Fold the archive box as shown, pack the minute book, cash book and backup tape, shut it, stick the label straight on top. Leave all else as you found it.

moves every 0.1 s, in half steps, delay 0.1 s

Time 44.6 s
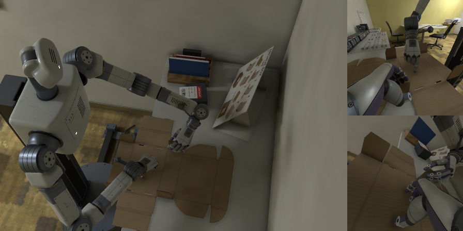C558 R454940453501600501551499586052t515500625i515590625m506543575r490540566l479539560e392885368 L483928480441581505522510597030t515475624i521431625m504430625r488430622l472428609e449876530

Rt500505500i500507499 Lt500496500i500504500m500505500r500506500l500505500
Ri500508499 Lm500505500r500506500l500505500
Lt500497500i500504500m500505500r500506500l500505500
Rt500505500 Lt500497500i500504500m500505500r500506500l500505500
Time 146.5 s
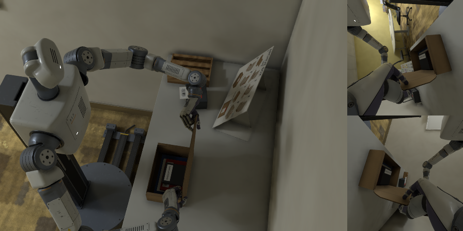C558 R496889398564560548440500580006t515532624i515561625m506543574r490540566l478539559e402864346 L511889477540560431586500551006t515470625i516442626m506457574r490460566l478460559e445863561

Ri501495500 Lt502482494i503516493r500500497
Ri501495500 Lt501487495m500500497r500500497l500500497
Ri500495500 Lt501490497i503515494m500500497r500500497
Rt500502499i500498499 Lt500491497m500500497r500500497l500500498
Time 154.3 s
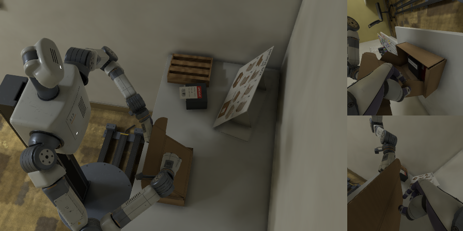C558 R482891437507595530522470593010t515529624i516564625m506544574r490540566l479539559e409868355 L476907472583553484531478593000t517462623i517449624m506455563r490457556l478458551e405876571

R491512550 Lt500499500i500501500
R494510530 L496502499t500502500i500498500
R497506514 L489496502504502499500t500504500i500496500
L475490506509506499500
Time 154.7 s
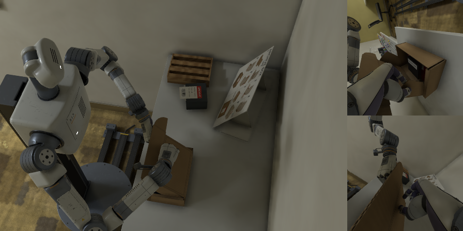C558 R480893447507595530522469593010t515529624i516564625m506544574r490540566l479539559e411871360 L475907472583553485531477592000t517466624i517447624m506455563r490457556l478458551e405876571

L457488508513508498500e483492511
L446504502509504499500
L443538487499492504500t500499499
L443566474489484507500i499499500m500500501
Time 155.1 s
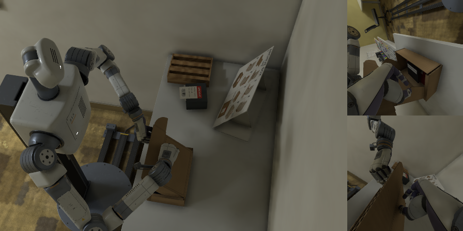C558 R480893447507595530522469593009t515529624i516564625m506544574r490540566l479539559e411871360 L465909472583554486533473591002t517467623i517444624m506455563r490457556l478458551e397877571

Rt500500501 L444578466485482507500t499500501i499497501m500499504r500502504l501502503
L451576458482480509500i499496501m500500505r500501504l500502505
L467568442481476510500i499496501m500501508r500502507l500501504
Rt501499500 L484556431481476510500t499501500l500500502
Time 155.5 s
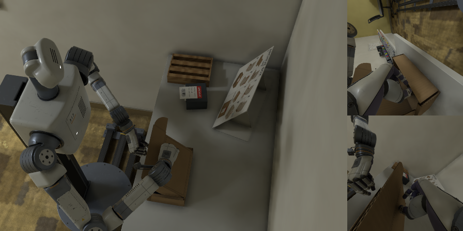C558 R480893447507595530521469593009t514530625i516564625m506544574r490540566l479539559e411871360 L456923465582557491522484596004t516467624i516441625m506455567r490459560l479460555e382882562

L500544428481480510500m500500502r500501505l500500502
L510530442487486508500m500500502r500500502
L515514463492492504500r500500502l500500502
Rt501498500 L512504485
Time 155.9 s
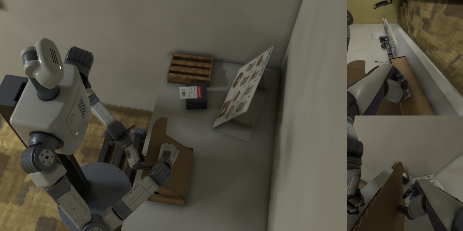C558 R480893446507595530521469593009t515530624i516564625m506544574r490540566l479539559e411871360 L456931451579562495509496599005t516468624i515439625m506456572r490460565l478460557e372890543

L508500496m500500502l501500502
R500500500 L502500501i500499500e498502495
Le495502496
hold
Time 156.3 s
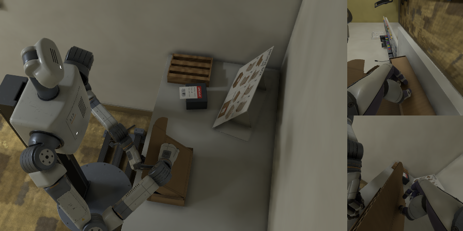C558 R480893447507595530521469593010t515529624i516564625m506544574r490540566l479539559e411871360 L457931451579561495509497600005t515468624i516439625m507456574r490460566l479460559e372891540

hold
R489510500 L501500498
R478520503 L501500496500498500500
R473528505
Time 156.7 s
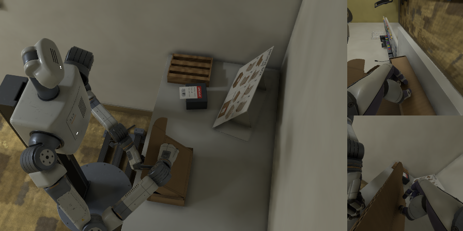C558 R479894447507595530521469593009t514529624i516564625m506544574r490540566l479539559e411871360 L458931450579561495509497600005t515468624i516439625m507456575r490460566l479460559e372891540

R473528503 Li499498501
R475528504t503499501
R480526503 L501502504t500507500i499490501
R484524503 L502502524501500503500t500519500i499475500
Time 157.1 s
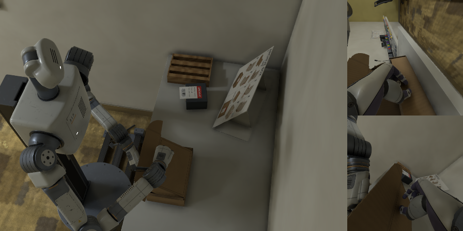C558 R474900448507595530521469593009t514529624i516564625m506544574r490540566l479539559e406874359 L457931450579561496508497600005t515468624i516440625m507456575r490460566l479460559e371891539

R489520502t504498500 L504504550500502506500t499519500i499470499
R490516503 L504508580500502511500t500514500i500474498
R493512502 L505512606500502513500t500506500i500493499
R495510502 L504512616499502515500i500505500
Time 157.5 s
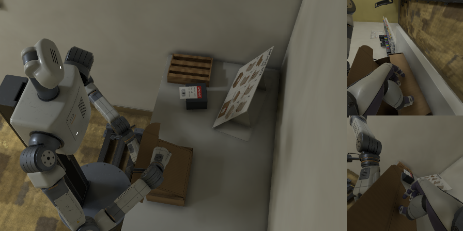C558 R471903448507595530521469593010t515529624i516564625m506544574r490540566l479539559e403875359 L458933466574567495510497599041t515488624i515408624m507456575r490460566l479460559e377886555

R495510502t503499501 L503510618500502513500i500509501
R496510501 L504510616502502513500
R496510501 L505510614501502515500
R496512501 L509500613502502520500
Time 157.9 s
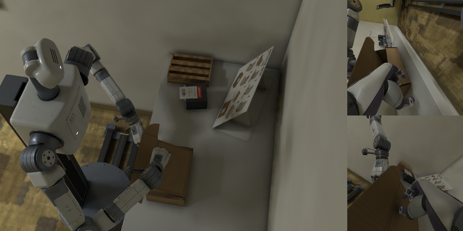C558 R470905448507595530521469593010t516529625i516564625m506544574r490540566l479539559e403876359 L458935487568573494511498599037t515489624i515417625m507456575r490460566l479460559e384874574

R493512502 L516486605500504523500
R493516502t502499500 L525462579500504525500
R493520502 L530446553501504528500e604382543
R491524501 L532436537503504529500
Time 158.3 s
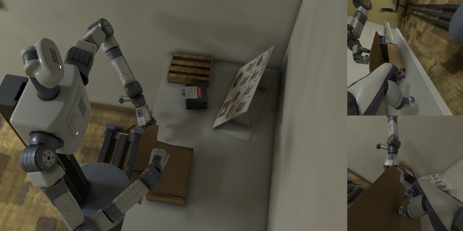C558 R469908449507595530521469593010t516529625i516564625m506544574r490540566l479539559e401877360 L462929507553584492515500599037t515489624i515417625m507456575r490460566l479460559e408843594

R489528500t501500500 L532436530503502529500
R491530501 L529438525502502530500
R493532502t500499500 L522438510500504532500
R493536502t500499500 L515436488498506535500
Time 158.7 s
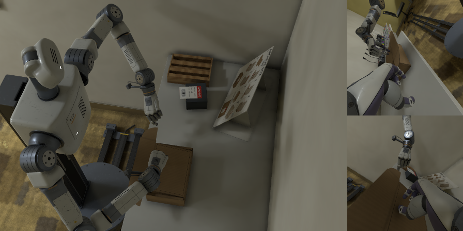C558 R467914449507595530521469593010t516529624i516564625m506544574r490540566l479539559e398878360 L468916512534594492517502599037t515489624i515417625m507456575r490460566l479460559e417830596

R493536502 L500444458499504538500
R497528501 L483462426500504536500
R498514499t500487500i499511500 L474484410502504526500
R500494500t500477500i499518500 L478506418501502515500
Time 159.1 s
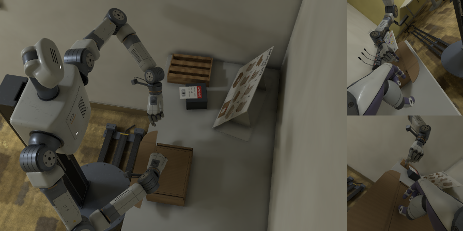C558 R467919449507595530521469593009t516530624i516565625m506544574r490540566l479539559e397880361 L465908501513599491519506598037t515489624i515417625m507456575r490460566l479460559e421836593

R493482489498498499500t500473500 L483520426
R485474465492498499500t500476499i500508500 L488528432
R474472442486498497500t500491499 L488526438
R463480424482500496500t499504500 L489522452
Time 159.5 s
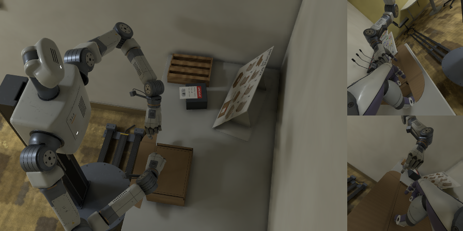C558 R463915443508597525520474594046t516502623i515582626m506544574r490540566l479539559e395876356 L461913485508599492519506598037t515489624i515417625m507456575r490460566l479460559e427853583

R456490415478498497500t499509501 L493514470
R455496412478498497500 L496506486
R458498415480498497500
R457500423484498498500t500502500
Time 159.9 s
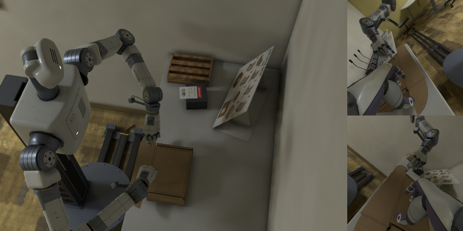C558 R455914426510599512519486597038t515510624i515582626m506544574r490540566l479539559e388870346 L460915481508599492519506598037t515489624i515417625m507456575r490460566l479460559e428856580

R460504437488498498500
R471506456
R481506476
R493504491
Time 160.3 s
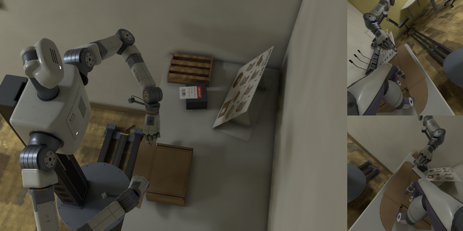C558 R448915414511599505518493598036t515511624i515582626m506544574r490540566l479539559e378861337 L460915481509599492519507598037t515489624i515417625m507456575r490460566l479460559e428856580

hold
hold
hold
R500510500 L500512500
R500522500 L500522500
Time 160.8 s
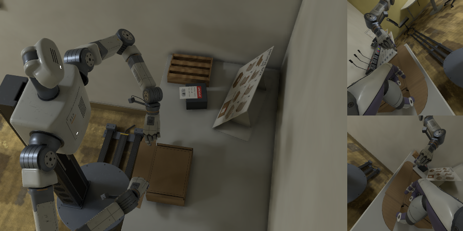C558 R448915414511599505518493598036t515511624i515582626m506544574r490540566l479539559e378861337 L460915481508599492519507598037t515489624i515417625m507456575r490460566l479460559e428856580

R500528500 L500528500
R500526500502502501500 L500526500496500501500
R499520497511502498500 L501520504486500504500
R498514493523500495500 L501514509477500505500
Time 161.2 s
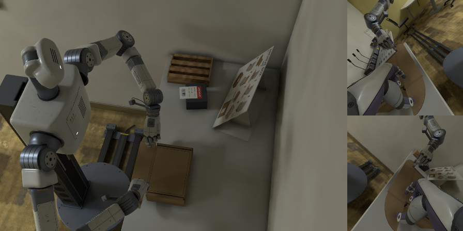C558 R448920414511599506518492598036t515511624i515582626m506544574r490540566l479539559e377863338 L460920481508599491519508598037t515489624i515417625m507456575r490460566l479460559e427858579

R497510490530500493500 L501510509471500505500
R499512491532500494500 L502512507469500504500
R498514493532500494500 L502512507468500506500
R499512496530500492500t501499500 L501512504468500506500
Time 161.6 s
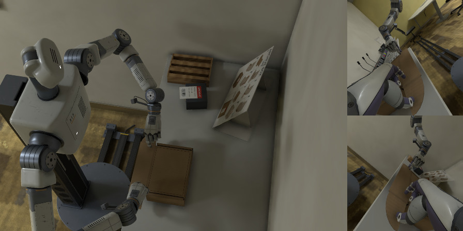C558 R447922413515596524518474595036t514512624i515582626m506544574r490540566l479539559e372863337 L461922482505596472519526595037t515489624i515417625m507456575r490460566l479460559e423858582

R499512497530500492500 L501512503468500506500
R501512498530500492500t501499500 L499514502469500504500
R500514500532502494500 L500514500469498504500
R501514503532502492500 L499514497469498504500e472538477
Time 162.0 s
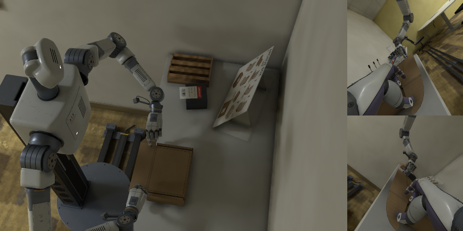C558 R448924413520588544516453587036t515512624i515582626m506544574r490540566l479539559e366867341 L461924482502588452517547586037t515489624i515417625m507456575r490460566l479460559e416863580

R501514504530502492500 L498514495467498503500e475538474
R500514506530502492500 L498514493467498503500e475540468
R500514511530502492500 L498514489469498504500
R503512516528504493500 L496512486473498503500
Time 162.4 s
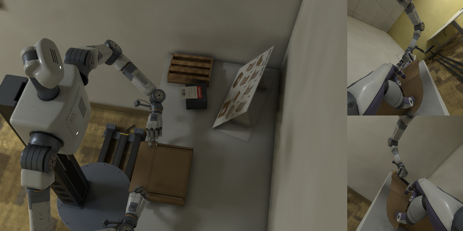C558 R448926414526573564514432572037t515511624i515582626m506544574r490540566l479539559e363877351 L460926480501572431514568572037t515489624i515417625m507456575r490460566l479460559e409873573

R502508518510502497500 L495508483489498500500
R503502516493500502500 L497502484507500498500
R503496516483498505500 L497496484517502500500
R504496514483498507500t501501501e510482476 L498494487519502500500
